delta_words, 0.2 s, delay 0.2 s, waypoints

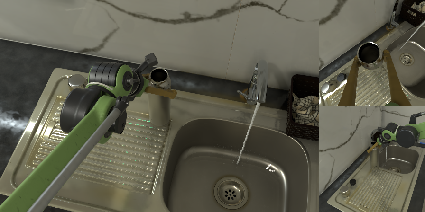R -13 899 648, 41 77 49, 76 1 -65, 70. Camera 1103, -1 84 54, 100 2 0

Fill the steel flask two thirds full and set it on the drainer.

R right 91 down 3 near 43 cw 4 tipright 1 close 36
